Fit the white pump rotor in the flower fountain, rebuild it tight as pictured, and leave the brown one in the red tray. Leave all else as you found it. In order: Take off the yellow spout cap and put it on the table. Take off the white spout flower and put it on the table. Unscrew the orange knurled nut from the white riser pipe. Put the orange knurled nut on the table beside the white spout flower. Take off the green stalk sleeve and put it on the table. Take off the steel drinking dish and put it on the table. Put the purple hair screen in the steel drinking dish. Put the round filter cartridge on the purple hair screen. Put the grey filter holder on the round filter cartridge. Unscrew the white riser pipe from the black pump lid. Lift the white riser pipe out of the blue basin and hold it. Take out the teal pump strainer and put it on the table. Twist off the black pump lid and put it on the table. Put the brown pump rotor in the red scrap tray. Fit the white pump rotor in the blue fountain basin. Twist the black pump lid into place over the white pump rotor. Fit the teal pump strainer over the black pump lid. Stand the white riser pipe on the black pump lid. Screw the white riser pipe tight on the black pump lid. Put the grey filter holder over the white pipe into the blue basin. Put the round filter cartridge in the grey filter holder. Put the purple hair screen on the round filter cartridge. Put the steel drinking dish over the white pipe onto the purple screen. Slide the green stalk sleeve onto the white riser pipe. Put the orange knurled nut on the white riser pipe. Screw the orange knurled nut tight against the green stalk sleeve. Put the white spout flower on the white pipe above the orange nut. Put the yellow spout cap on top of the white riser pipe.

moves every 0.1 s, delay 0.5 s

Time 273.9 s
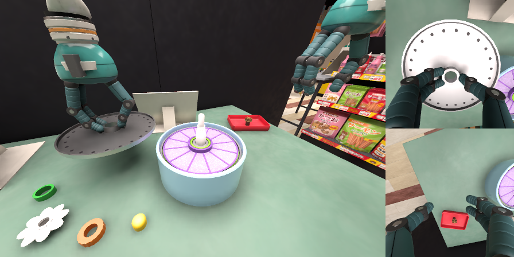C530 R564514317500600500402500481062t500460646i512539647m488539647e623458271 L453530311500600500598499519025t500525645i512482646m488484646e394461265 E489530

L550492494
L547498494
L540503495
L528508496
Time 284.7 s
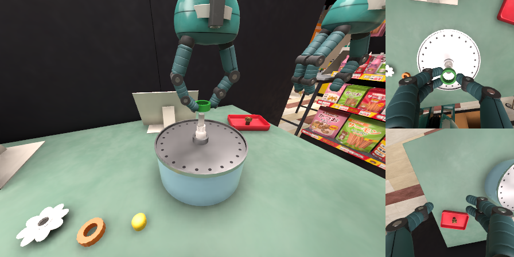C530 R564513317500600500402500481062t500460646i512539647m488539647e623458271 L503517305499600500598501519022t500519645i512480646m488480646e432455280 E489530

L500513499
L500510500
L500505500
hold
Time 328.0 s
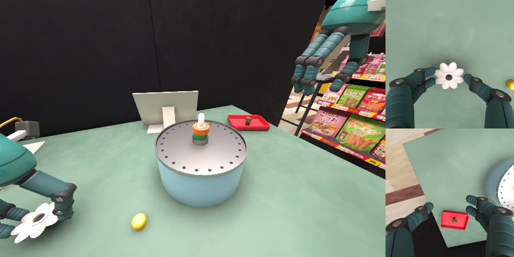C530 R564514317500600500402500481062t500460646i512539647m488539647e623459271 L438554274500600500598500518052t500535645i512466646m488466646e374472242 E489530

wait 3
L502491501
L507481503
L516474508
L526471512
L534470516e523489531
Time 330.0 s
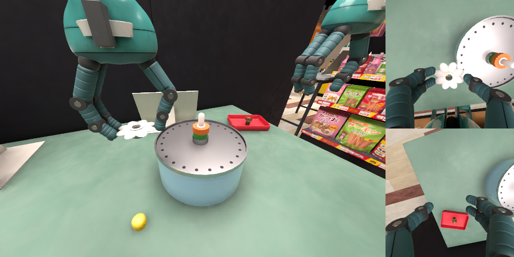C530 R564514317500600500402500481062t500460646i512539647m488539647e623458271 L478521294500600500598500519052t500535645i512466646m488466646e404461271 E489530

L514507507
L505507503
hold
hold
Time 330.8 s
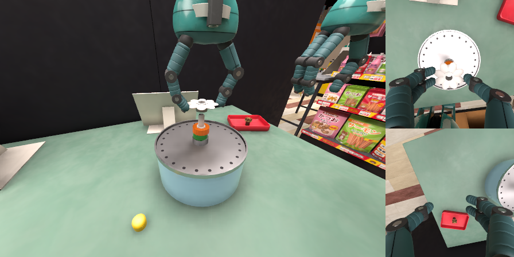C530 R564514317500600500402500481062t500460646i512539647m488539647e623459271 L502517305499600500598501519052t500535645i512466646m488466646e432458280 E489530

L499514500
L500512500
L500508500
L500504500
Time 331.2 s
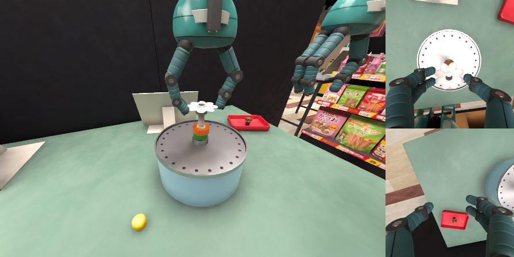C530 R564514317500600500402500481062t500460646i512539647m488539647e623459271 L502519305500600500598500519052t500535645i512466646m488466646e431459280 E489530

hold
hold
Lt500495500i500504500m500504500
Lt500498500i500501500m500501500
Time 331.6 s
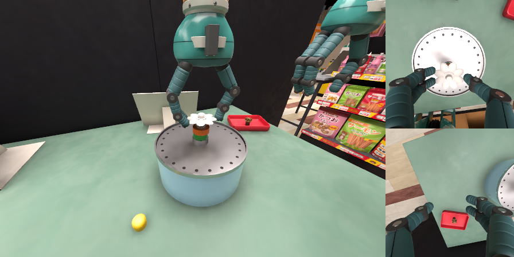C530 R564514317500600500402500481062t500460646i512539647m488539647e623459271 L502525305500600500598500519052t500535645i512466646m488466646e431463280 E489530

Lt500501500i500499500m500499500
Lt500502500i500498500m500498500
Lt500503500i500497500m500497500
Lt500503500i500496500m500496500
Lt500503500i500497500m500497500
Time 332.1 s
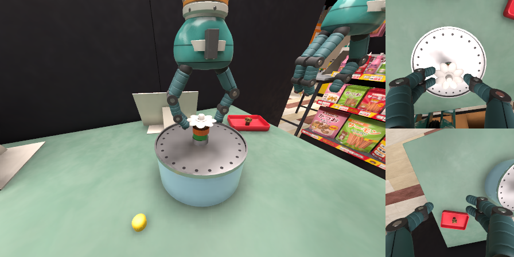C530 R564514317500600500402500481062t500460646i512539647m488539647e623459271 L502525305500600500598499519052t500535645i512465646m488466646e431463280 E489530

hold
L500498500
L500490500
L499480499t500496500i500504500m500504500
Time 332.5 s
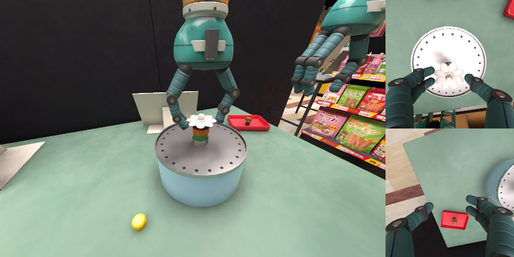C530 R564514317500600500402500481062t500460646i512539647m488539647e623459271 L502526305500600500598500519057t500538645i512463646m488463646e431463280 E489530

L492477492t500488500i500512500m500512500
L484480483t500488500i500512500m500512500
L475491472t500499500i500501500m500501500
L468502464499499500500t500495499i500504499m500504499
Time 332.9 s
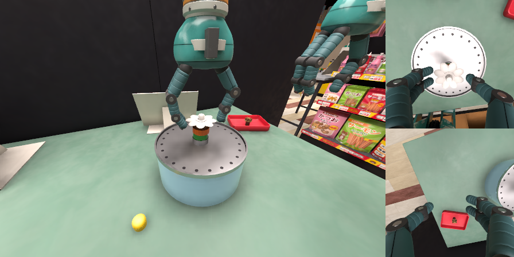C530 R564514317500600500402500481062t500460646i512539647m488539647e623459271 L502525305500600500598500519062t500540645i512461646m488461646e431463280 E489530

L465512461t500496500i500504500m500503500
L467518462t500496500i500503500m500503500
L469526464t500495499i500504500m500504500
L474532469t500499500i500501500m500501500
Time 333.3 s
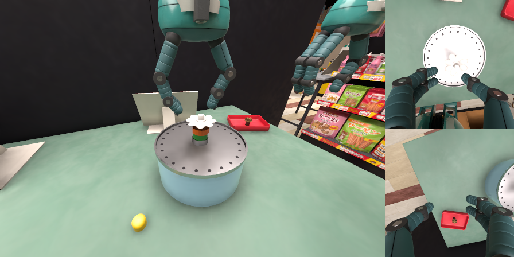C530 R564514317500600500402500481062t500460646i512539647m488539647e623459271 L497516300501600501598499519042t500530646i512471647m488471647e426458279 E489530

L483537480t500496499i500503499m500503499
L491539490t500501500i500499500m500499500
L496538496i500501500m500501500
L500535499t500502501m500500501e502519500
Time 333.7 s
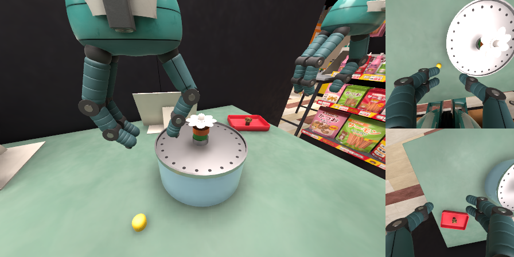C530 R564514317500600500402500481062t500460646i512539647m488539647e623459271 L482522283501600500598499520037t500527645i512473646m488473646e409460274 E489530

L501528500
L500521500
L500511500
hold
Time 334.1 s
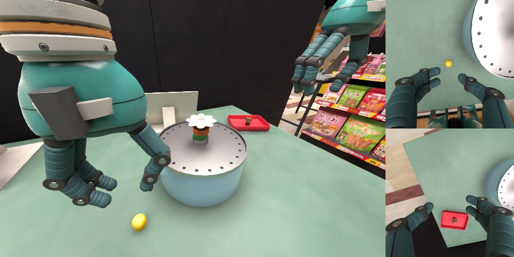C530 R565514317500600500402500481062t500460646i512539647m488539647e623459271 L476539275501600500598500520033t500525645i512474646m488474646e401469270 E489530

hold
L500506501t500497500i500503501m500503500
L499512501501500501500t500497499i500501500m500503499
L499514501t500497500i500502500m500503500
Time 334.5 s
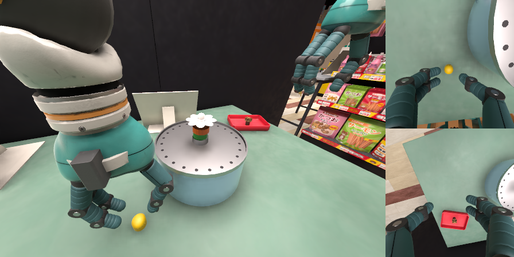C530 R564514317500600500402500481062t500460646i512539647m488539647e623458271 L476550275500600499598500520034t500526646i512475646m488474647e402476269 E489530

L500513501t500497499i500502499m500503499
L500511500t500501500i500500501m500499500
L500508500t500501500i500501500m500500501
L500504500t500501500m500500501
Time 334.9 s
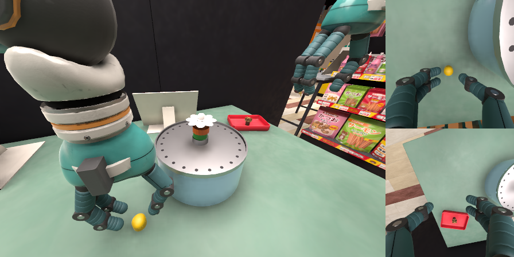C530 R564514317500600500402500481062t500460646i512539647m488539647e623458271 L476552275500600500598500520032t500525646i512476647m488476647e402478269 E489530

hold
L500501500t500497500i500504500m500504500
Lt500496500i500505500m500506500
hold
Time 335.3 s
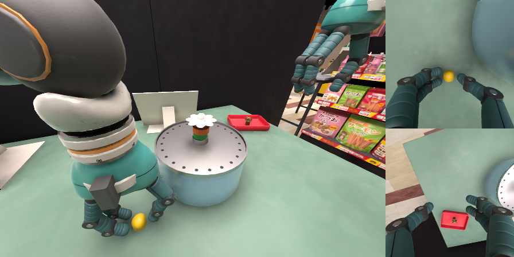C530 R564514317500600500402500481062t500460646i512539647m488539647e623458271 L476557275499600500598500520029t500523645i512477647m488478646e403481269 E489530

Lt500496500i500505500m500505500
Lt500496500i500505500m500505500
Lt500496500i500505500m500505500
Lt500496500i500505500m500505500
Lt500500501i500501500m500501500
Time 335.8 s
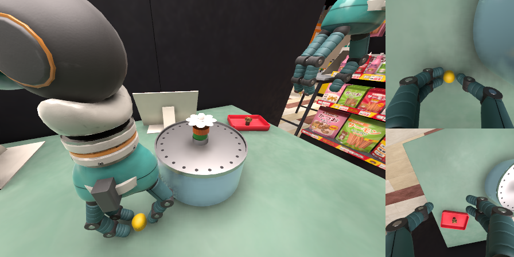C530 R564514317500600500402500481062t500460646i512539647m488539647e623458271 L475557275499600500598501520023t500521645i512481647m488480647e403482269 E489530

Lt500497499i500502499m500503499
Lt500493497i500505498m500505498
Lt500492496i500506497m500506497
Lt500492497i500507498m500507498
hold
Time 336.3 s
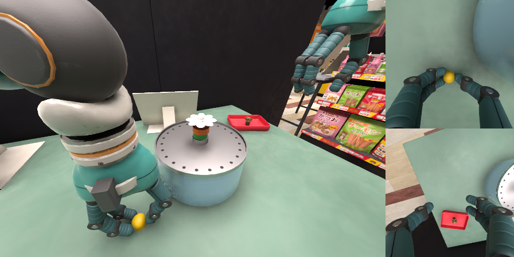C530 R564514317500600500402500481062t500460646i512539647m488539647e623458271 L475557275499600500598501520015t500517646i512486647m488484647e403482269 E489530

hold
L500492500t500486495i500511496m500512496
L500482500t500478489i500517492m500518492
L500473500t500475487i500519491m500520491
L501468501i500519491m500521491
L504462504
L508458509
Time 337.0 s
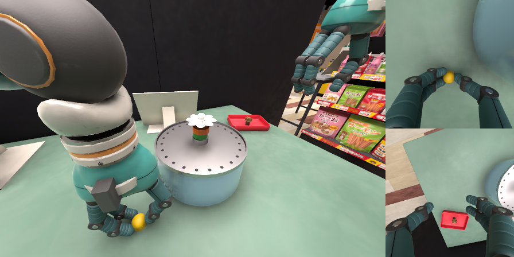C530 R564514317500600500402500481062t500460646i512539647m488539647e623458271 L475558275499600501598500520013t500516645i512487647m488485646e403482269 E489530

L514459515e512472508
L519462521
L523466527
L526472529
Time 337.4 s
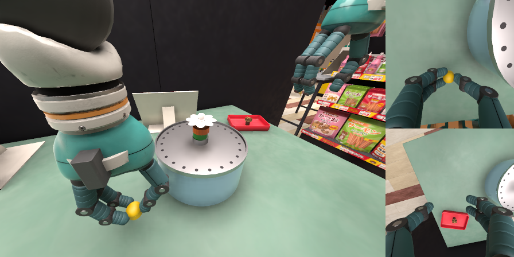C530 R564514317500600500402500481062t500460646i512539647m488539647e623458271 L476547276500600501598500520011t500515644i512488646m488486646e402475270 E489530

L528476532
L529480533
L528486532
L525493529
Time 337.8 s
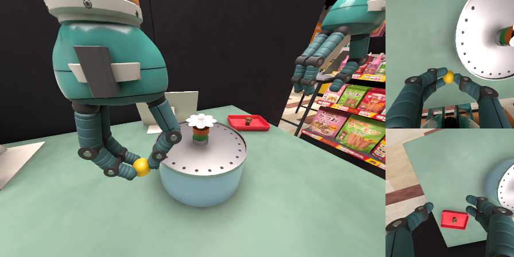C530 R565514317500600500402500481062t500460646i512539647m488539647e623459271 L481529282500600501598500520010t500514644i512488646m488486646e407464273 E489530

L517501520
L510506512
L504505505
L501502501
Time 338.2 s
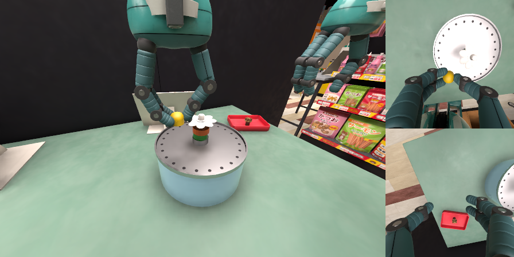C530 R564514317500600500402500481062t500460646i512539647m488539647e623459271 L494518296499600500598501520010t500514644i512488646m488486646e421459278 E489530

hold
hold
L500506501
L500511501500500499500
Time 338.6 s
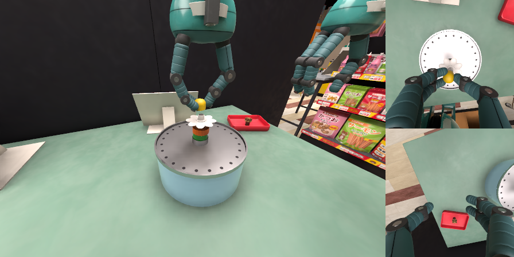C530 R564514317500600500402500481062t500460646i512539647m488539647e623459271 L502517305499600500598501520010t500514644i512488646m488486646e431459280 E489530

L500512500
L500510499
L500509500
L500508500
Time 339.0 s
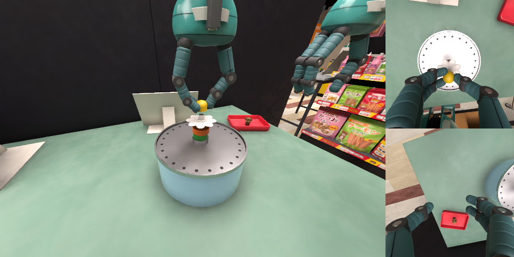C530 R564514317500600500402500481062t500460646i512539647m488539647e623459271 L502518305500600500598500520010t500514644i512488646m488486646e431459280 E489530

hold
hold
L499501500
L499497500
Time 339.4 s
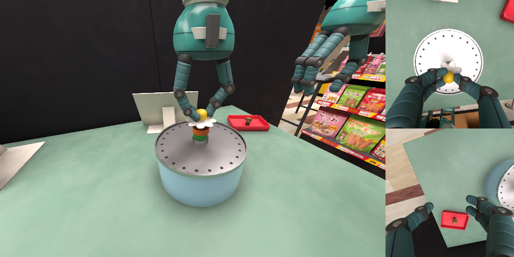C530 R564514317500600500402500481062t500460646i512539647m488539647e623459271 L502522305501600500598499520010t500514644i512488646m488486646e431462280 E489530

L499497500
hold
hold
hold
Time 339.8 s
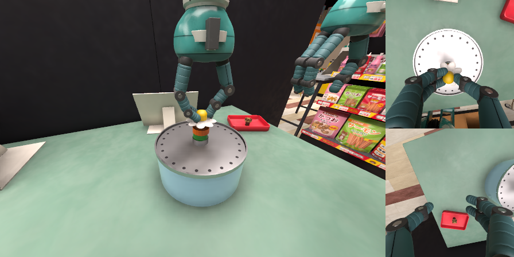C530 R564514317500600500402500481062t500460646i512539647m488539647e623459271 L502523306501600501598499520010t500514644i512488646m488486646e431462280 E489530

L500500500
hold
hold
hold
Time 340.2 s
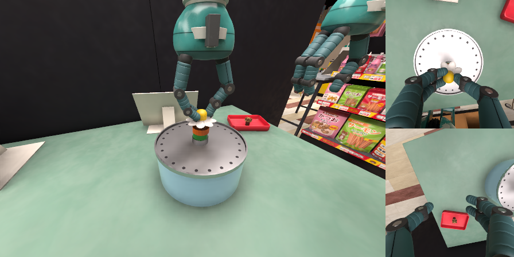C530 R564514317500600500402500481062t500460646i512539647m488539647e623459271 L502522305500600500598500520010t500515644i512488646m488486646e431462280 E489530

L500500500
Lt500477488i500518492m500521490
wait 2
Lt500478489i500517492
Lt500489496i500508497m500510496
Lt500501500i500500501m500500501
Lt500502500i500498500m500498500
Lt500502500i500497500m500497500
Lt500503499i500497499m500496499
Lt500505500i500493500m500495500
Li500493500
Lt500502501
L500493500t500501501i500498500
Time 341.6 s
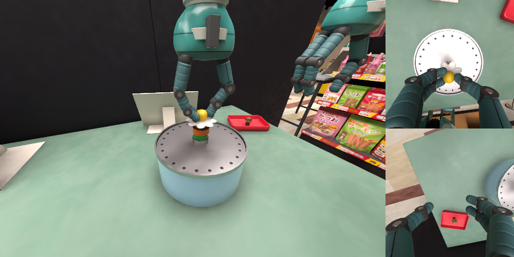C530 R564514317500600500402500481062t500460646i512539647m488539647e623459271 L502522306500600500598500520014t500517645i512487647m488484647e431462280 E489530

L499483500t500502501i500498501m500498500
L492477499t500510500i500490500m500490500
L481478496t500518500i500482500m500482500
L468484493t500520500i500480500m500480500
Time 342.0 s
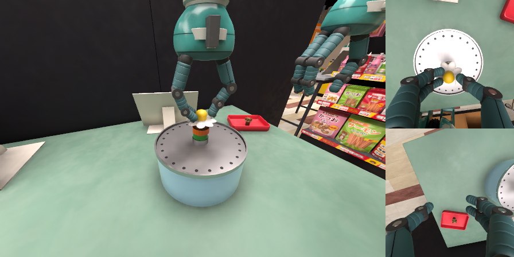C530 R564514317500600500402500481062t500460646i512539647m488539647e623459271 L502522305500600500598499520024t500521645i512481646m488480647e431462280 E489530

L457492491i500486500
L451497491t500507500
L450500490
L451501490
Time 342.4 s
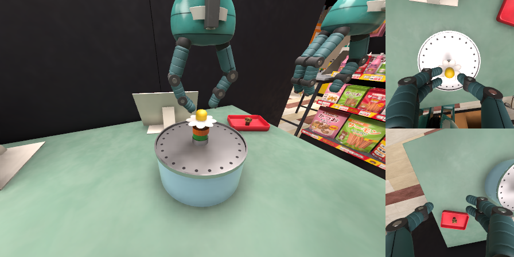C530 R565514317500600500402500481062t500460646i512539647m488539647e623459271 L501516305500600500598499520031t500525646i512477647m488477647e430458280 E489530

L450502490
L450502490
L451503490
L454503491
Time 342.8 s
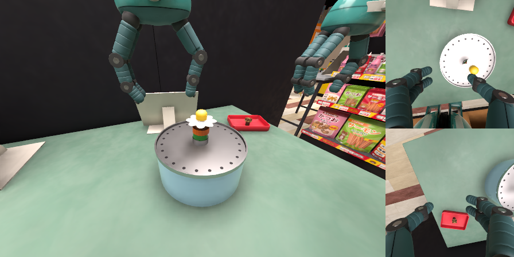C530 R564514317500600500402500481062t500460646i512539647m488539647e623459271 L483512302501600501598499520068t500543646i512458647m488458647e412456275 E489530

L458503492
L466503493
L476502495
L487501498
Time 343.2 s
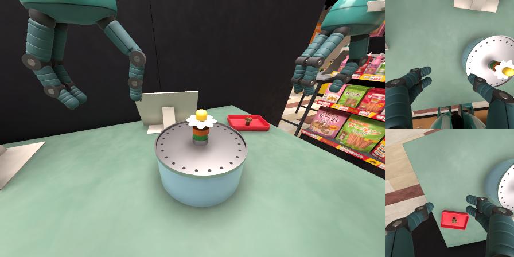C530 R564514317500600500402500481062t500460646i512539647m488539647e623459271 L461512297501600501598499520070t500544646i512457647m488457647e393456264 E489530

L495501500
L499501500500500501500e501496500
hold
hold
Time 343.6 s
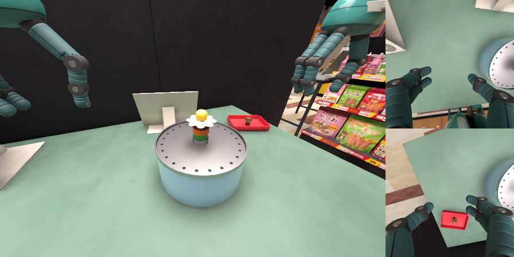C530 R564514317500600500402500481062t500460646i512539647m488539647e623459271 L443514294501600500598499520070t500544646i512457647m488457647e380456251 E489530

hold
hold
hold
hold
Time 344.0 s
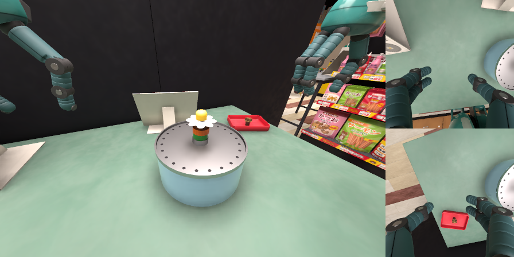C530 R564514317500600500402500481062t500460646i512539647m488539647e623459271 L439514293500600500598499520070t500544646i512457647m488457647e378456248 E489530

hold
hold
hold
hold
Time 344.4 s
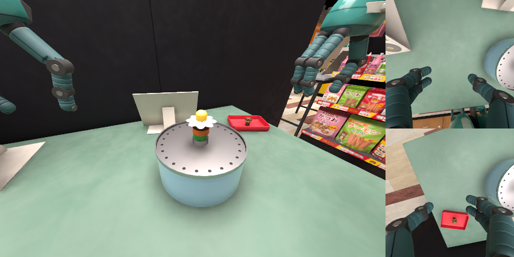C530 R564514317500600500402500481062t500460646i512539647m488539647e623459271 L439514293500600500598500520070t500544646i512457647m488457647e378456248 E489530

hold
hold
hold
hold
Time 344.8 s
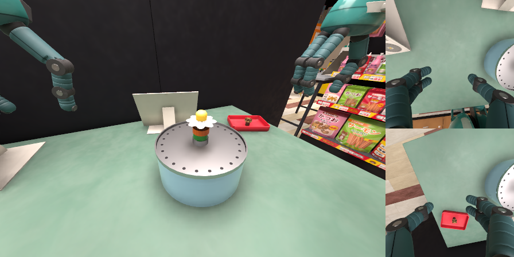C530 R564514317500600500402500481062t500460646i512539647m488539647e623459271 L439514293500600500598500520070t500544646i512457647m488457647e378456248 E489530

hold
hold
hold
hold
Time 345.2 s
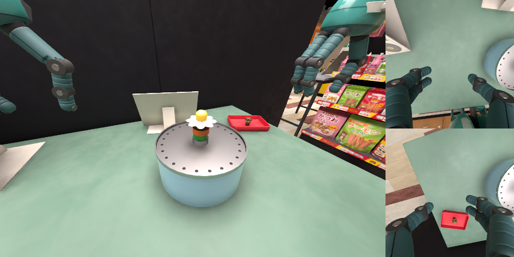C530 R564514317500600500402500481062t500460646i512539647m488539647e623459271 L439514293500600500598500520070t500544646i512457647m488457647e378456248 E489530

done
